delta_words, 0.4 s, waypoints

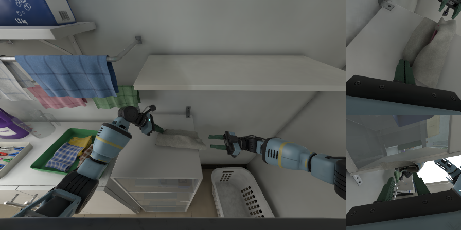R 202 507 343, -100 0 9, -9 1 -100, 47. L -67 502 414, 63 76 17, 25 1 -97, 1. Base. Head 0 43. Camera 1399, 0 68 73, 100 0 0

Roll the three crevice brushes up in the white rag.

R away 3 tipaway 4 L down 3 near 1 tipaway 0 close 1 B500500500 E499500
